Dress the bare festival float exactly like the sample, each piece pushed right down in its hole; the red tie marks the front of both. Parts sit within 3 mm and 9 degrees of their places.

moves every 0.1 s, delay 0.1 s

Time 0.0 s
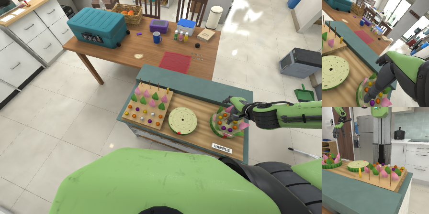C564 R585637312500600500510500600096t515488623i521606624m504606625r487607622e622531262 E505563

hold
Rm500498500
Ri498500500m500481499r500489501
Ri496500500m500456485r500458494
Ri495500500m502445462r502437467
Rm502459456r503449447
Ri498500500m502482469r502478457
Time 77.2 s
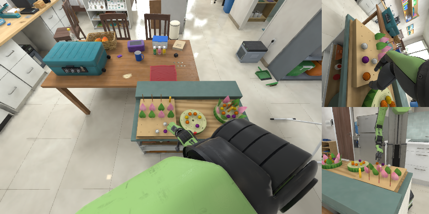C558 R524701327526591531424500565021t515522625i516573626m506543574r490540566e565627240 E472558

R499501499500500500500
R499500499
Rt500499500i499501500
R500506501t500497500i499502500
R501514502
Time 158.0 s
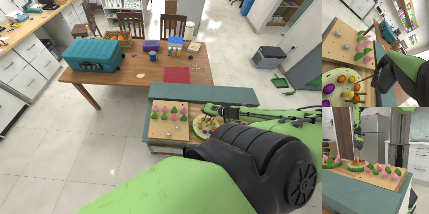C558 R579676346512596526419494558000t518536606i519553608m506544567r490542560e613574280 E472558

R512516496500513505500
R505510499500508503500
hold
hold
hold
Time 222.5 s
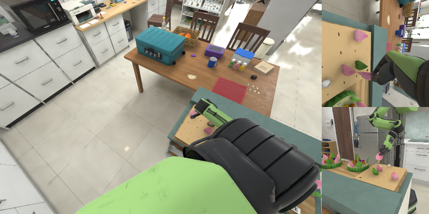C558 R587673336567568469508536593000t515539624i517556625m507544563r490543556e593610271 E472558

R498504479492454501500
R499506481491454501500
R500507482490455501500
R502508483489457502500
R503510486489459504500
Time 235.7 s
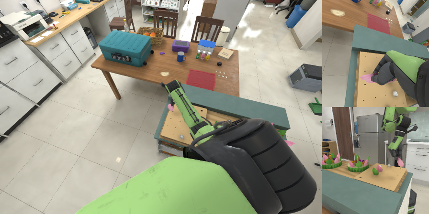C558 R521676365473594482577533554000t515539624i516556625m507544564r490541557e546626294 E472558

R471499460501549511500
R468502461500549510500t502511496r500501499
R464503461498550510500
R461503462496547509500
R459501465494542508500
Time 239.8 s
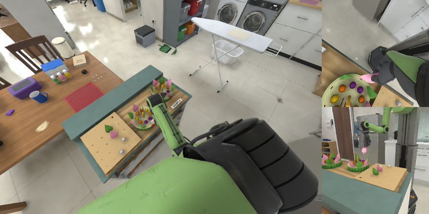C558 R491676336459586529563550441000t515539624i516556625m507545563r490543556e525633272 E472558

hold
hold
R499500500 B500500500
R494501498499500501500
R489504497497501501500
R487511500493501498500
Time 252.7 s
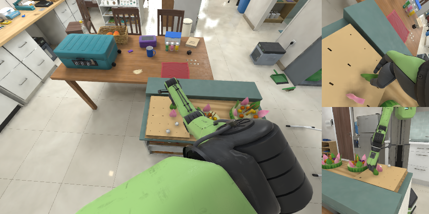C558 R524685375521589459506541591009t515529624i515564625m506544574r490540566e538620304 E472558

Rt500505500
Rt500505500i500495500
Rt500504500i500495500
Rt500504500i500495500
Rt500504500i500495500
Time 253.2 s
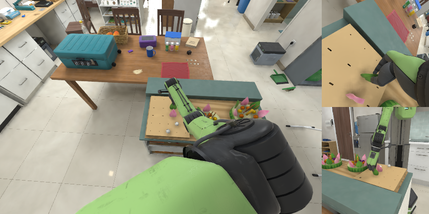C558 R524685375521589459506541591001t515535624i516558626m506544574r490540566e538620305 E472558

Rt500504500i501494500
Rt501502499i501497499
Rt501507498i501493497m500500498r500500498
Rt502511496i502489495m500500497r500500497
R500499500t501514495m500500497
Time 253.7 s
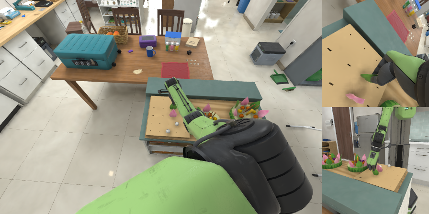C558 R524684375521589459506541591000t515535625i516553626m506544573r490540565e538620305 E472558

R500493499t501518495i502489496m500500497r500500497
R499485500t501516495i502487495m500500497r500500497
R499480500500500499500t501514496i502485495m500500497
R499478500500501499500t502512496m500500497r500500497
R500472500500503499500
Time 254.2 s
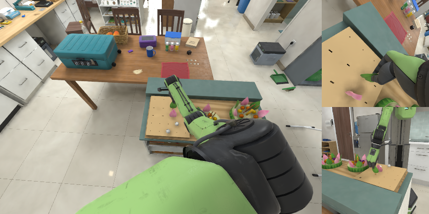C558 R524678375522589459507540591000t514539624i516555626m506544568r490540561e539620304 E472558

R502464501501506499500t502513496m500500497r500501497
R506457504502509499500
R511456507503512498500m500500497r500501498
R515463512503513498500
R520474517503513498500
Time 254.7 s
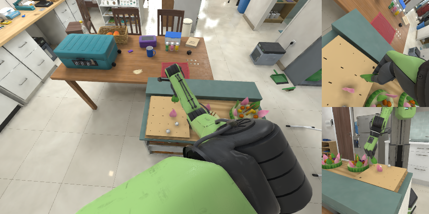C558 R527659377518590460521536591000t514538625i516555626m506544564r490541557e542618307 E472558

R524486523502512498500m500501499r500501499
R527494525502512498500
R524498522502509499500
R518499515502506499500
R509499507502503500500
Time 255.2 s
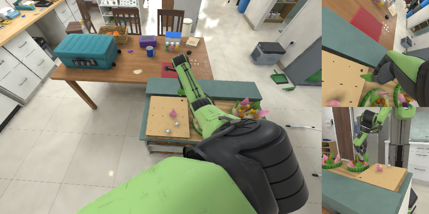C558 R538653388512591460539533586000t514538625i516555626m506545563r490542556e545610316 E472558

hold
hold
hold
hold
R500500500500500500500 B500500492
R500500500 B500500476
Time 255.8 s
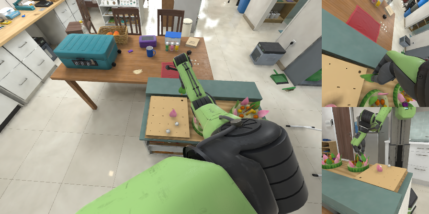C558 R540653390511592461541531586000t514538625i516555626m506545563r490542556e546609317 E472558

R501500500 B500500458
B500500443
R502500499 B500500434
R501500499t503514495r500501500 B500500429
B500500430
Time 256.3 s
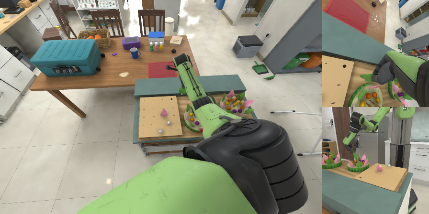C558 R540653390512591461541531586000t514538625i516555626m506545563r490542556e546609317 E472558

B500500436
B500500445
B500500460
R499500500 B500500476
hold
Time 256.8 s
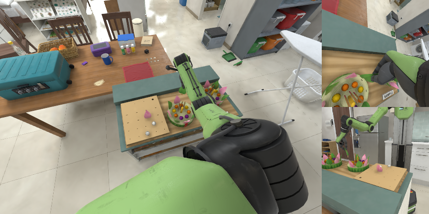C558 R540653390511592461541531586000t515538625i516555626m506545563r490543556e546609317 E472558

R498499500
hold
hold
hold
R509500496500501498500
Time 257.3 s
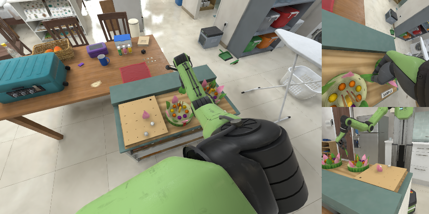C558 R540653390511592461541531586000t515538625i516555626m506545563r490543556e546609317 E472558

R517502494501502497500
R520511493500503497500
R518522495499503498500
R514535498498505500500
R510543500498506502500
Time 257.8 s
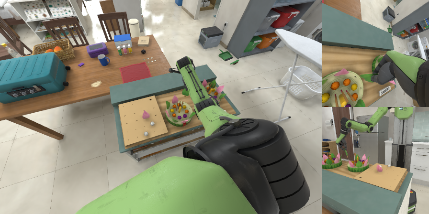C558 R547658387513591461545530584000t515538625i516555626m506545563r490543556e550611315 E472558

R505539501498505502500
R503527501499503502500
R502513500
hold
hold
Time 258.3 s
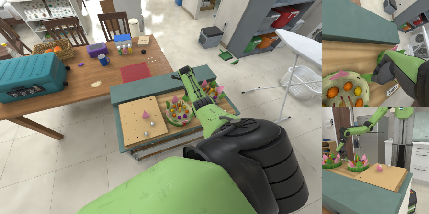C558 R550674387508590457550534580000t515538625i516555626m506545563r490543556e547610316 E472558

hold
R499500500
R497500499
R495500498
R495500498
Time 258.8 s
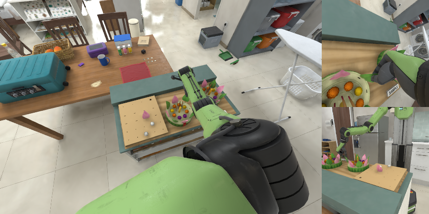C558 R549674387508590457550533580000t515538625i516555626m506545563r490543556e547610316 E472558

R494501498500500501500
R495501498
R496502499
R499503500
R500503500
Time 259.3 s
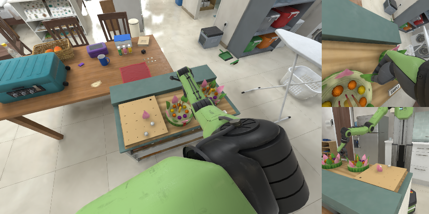C558 R547675386507590457550534580000t515538625i516555626m506545563r490543556e547611315 E472558

R500503500
R500503500
R501504499
R501504500500500500500
R500505500
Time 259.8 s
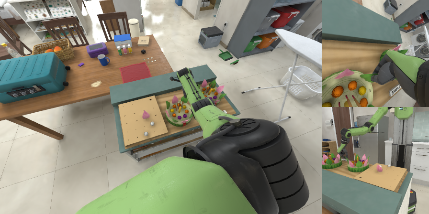C558 R547676386507590457550534580000t515538625i516555626m506545563r490543556e546611315 E472558

R500505500
R500505500
R500506500500500500500
R499506500
R500506500500500500500t504513496
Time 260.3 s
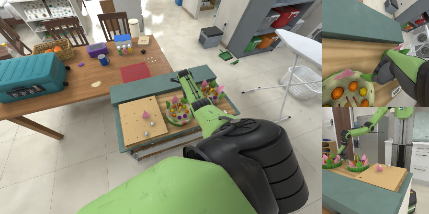C558 R547680386506590457549535580000t515538625i516555626m506545563r490543556e545610316 E472558

R500505500
R500505500501500500500
R500504500
R500503499500500500500
hold
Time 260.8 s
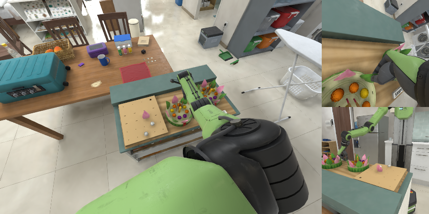C558 R547681387505591458549534580000t515538625i516555626m506545563r490543556e545610316 E472558

hold
R500501499t503512496i502488495
R500500499t501505499i501495499
R500500499t500499500i500501500
R500499500t500498500i500501500
R501494502t501497500i500503500
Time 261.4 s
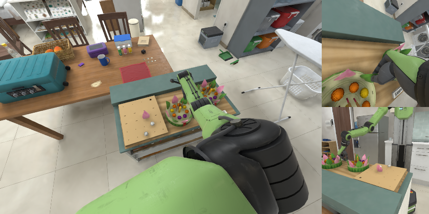C558 R547681386506590458549535580000t515537625i516556627m506545563r490543556e545610316 E472558

R502488504500500499500t501497500i499506500
R503482506t500494499i498512499m500499504r500498504
R502481506500500499500m500498507r500499505
R494482501499498499500t500498499i499506498m500499507r500499505
R482485495499494500500i500501500r500499505
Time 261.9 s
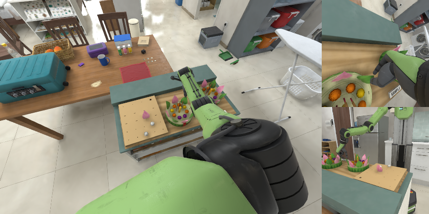C558 R548675388507590458550534580008t515530624i515562626m507544567r490542559e546609317 E472558

R467491487499489502500i500499500m500501503r500499505
R456497483499485503500t500501500m500500502r500499504
R450500481499482504500m500500502
R450500481499481505500m500500502
R450500481499481505500
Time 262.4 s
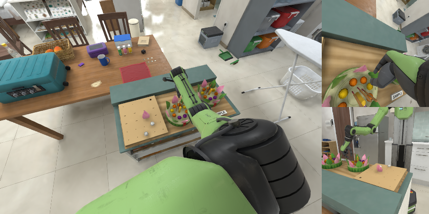C558 R532671382512590458531536588008t515531624i515563625m507543572r490540566e542615311 E472558

R450501481500481506500
R448500480500482507500
R446500479500483507500
R445500479499484508500
R445501479499487508500
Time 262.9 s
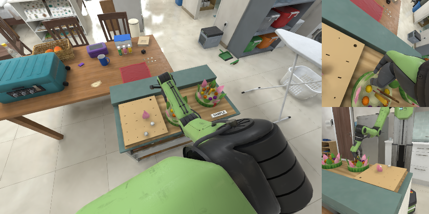C558 R506671372516592463496538592008t515531624i515563625m507544574r490540566e532622302 E472558

R445500479498491509500
R446500479497494509500
R450503481496496508500
R456506483496497507500
R469511489497498505500
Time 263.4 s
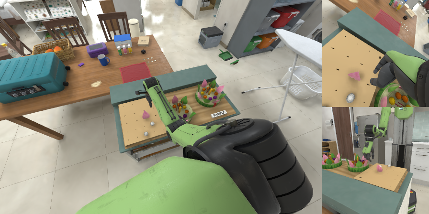C558 R481671363509592462477539589008t515531624i515563625m507544574r490540566e518624295 E472558

R483514493
R493510497
hold
hold
R500500499
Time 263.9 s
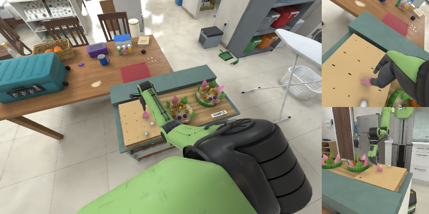C558 R470676358505591459472541587008t515531624i515563625m507544574r490540566e513623294 E472558

R500501499500499500500t500499500i500501500
R500505498
R501510496
R502514494t500499500
R502515493
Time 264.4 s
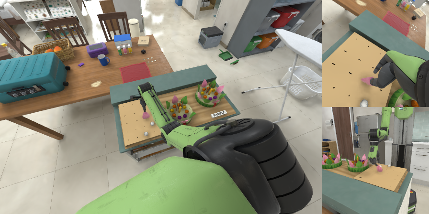C558 R470679357505591459471541587009t515530624i515564625m507544574r490540566e513623293 E472558

R502514494
R502512495
R501507497
hold
hold
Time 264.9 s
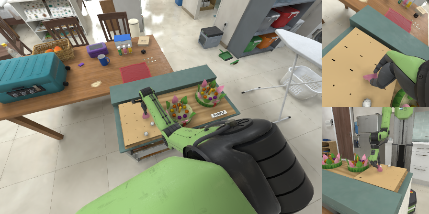C558 R471684355505591459471541587010t515529624i515564625m507544574r490540566e514625291 E472558

Rt500504500i500496500
Ri500495500
Rt500504500i500495500
Rt500504500i501495500
Ri501495500
Rt500504500i501495500
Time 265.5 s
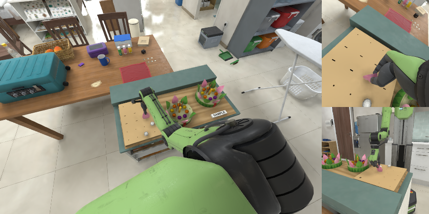C558 R471684355505591459471541587001t515534624i516558626m507544574r490540566e514625291 E472558

Rt500504500i500495500
Rt500501500i500497500
Rt501504499i501495498
Rt501508497i502491496m500500497r500500497
R500500500t501512496i502489495
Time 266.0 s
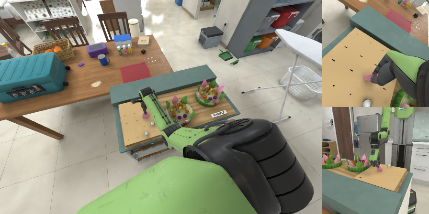C558 R471684355505591459471541587000t515536625i516554626m507544574r490540566e514625291 E472558

R500493500m500500497r500500497
R500485500t501512496i501489496m500500497r500500497
R500480500i502489496m500500497
R500478500500502500500m500500497r500500497
R503472502499506500500
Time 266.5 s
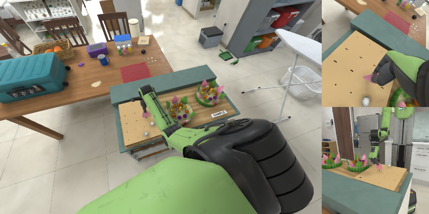C558 R471678355505591459471541587000t515537624i517554625m507544568r490541561e514625291 E472558

R507464505498512500500m500500497r500501497
R515459510498519500500
R523458514498525499500
R532463518498530498500m500501497r500501498
R539470521499534497500
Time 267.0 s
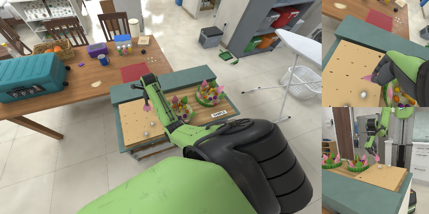C558 R478659359492590458500543591000t515537624i517554625m507544565r490542557e517624295 E472558

R545481523501535496500
R548489523502536496500
R549494523504536497500
R550496523505535497500
R547498521506530497500
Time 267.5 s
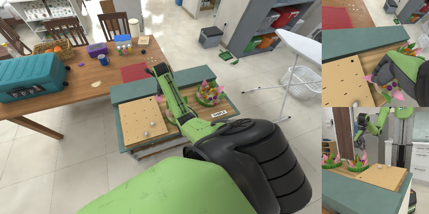C558 R500651372473592473556538574000t515537624i517554625m507545563r490542556e530621303 E472558

R542499519505525497500
R532500515504518497500
R522499511503511498500t502511497r499501500
R512499505
R505499501501501499500
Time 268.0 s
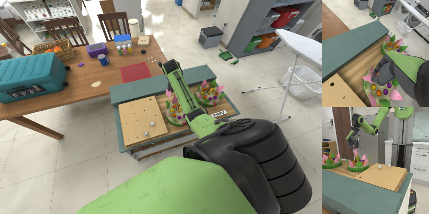C558 R517651380471595489579531553000t515537624i517554625m507545563r490543556e541618307 E472558

R501500499
hold
B500500498
B500500490
B500500475
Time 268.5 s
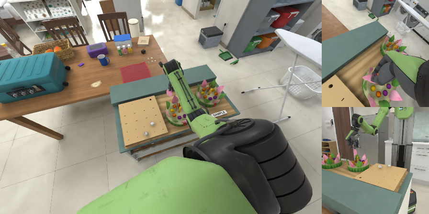C558 R517651380471595490580530553000t515537624i517554625m507545563r489543556e542618307 E472558

R501500500 B500500457
Rt503511496 B500500443
R502500500500501500500 B500500434
B500500431
B500500433
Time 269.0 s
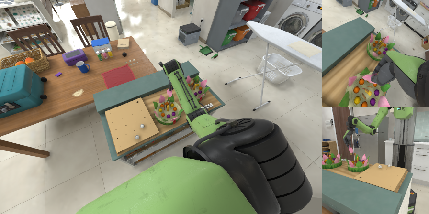C558 R518651380471595490580530552000t516537624i517554625m507545563r489543556e539618308 E472558

B500500442
B500500455
B500500472
R498500500 B500500488
R498500500500499500500
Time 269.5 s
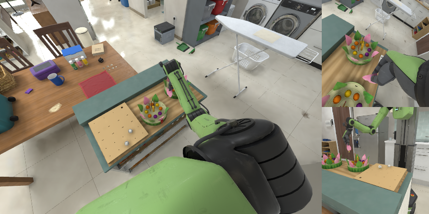C558 R518651381471595490580530552000t516537624i517554625m507545563r489543556e541618307 E472558

hold
hold
hold
R492501500499500501500
R484504500498499503500
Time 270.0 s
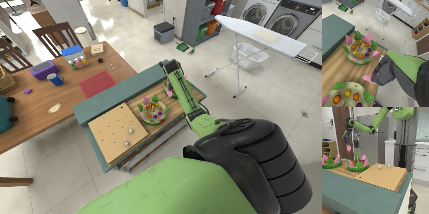C558 R517651380471595490579530553000t516537624i517554625m507545563r489543556e541618307 E472558

R482515501497498503500
R487528502497498502500
R493540502497498502500
R497545502497498501500
R499538502498499501500
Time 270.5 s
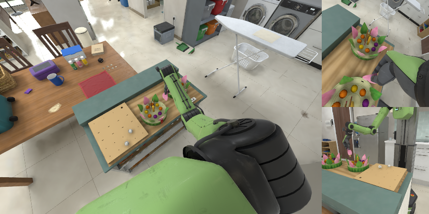C558 R511664381467593483576536553000t516537624i517554625m507545563r489543556e536619307 E472558

R499526501
R500513500
hold
R501500500
hold
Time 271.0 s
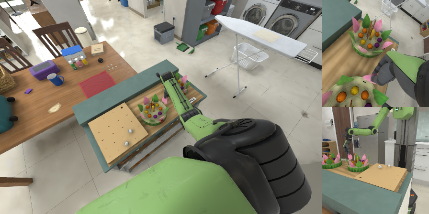C558 R511674381467592482576538553000t516537624i517554625m507545563r489543556e534619307 E472558

R500500500
R498500499500500500500
R495501498
R494501498500499501500
R494501498
R495501498500500501500
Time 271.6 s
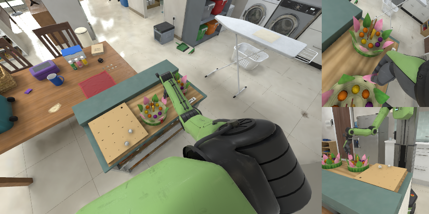C558 R509674381466592482575538554000t516537624i517554625m507545563r489543556e534619306 E472558

R496502499
R498502500
R499503500
R500503499
R500504499
